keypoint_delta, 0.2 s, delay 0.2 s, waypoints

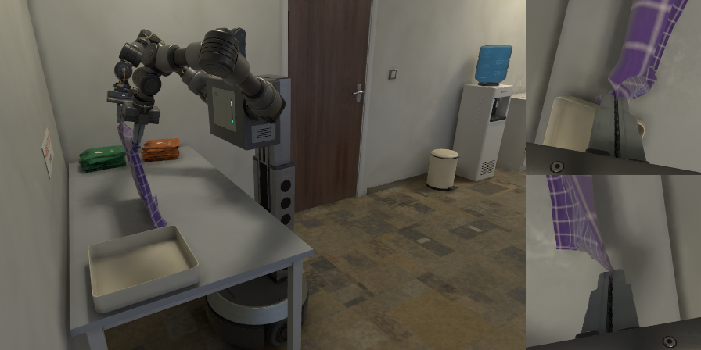R -617 307 1488, -12 96 -27, -86 -23 -46, 2. L -440 307 1173, -33 93 12, 83 23 50, 2. Base. Camera 1454, -1 36 93, 100 2 0

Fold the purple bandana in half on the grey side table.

R463515479501501500493498497 L463516479501500501493497496 B500500501
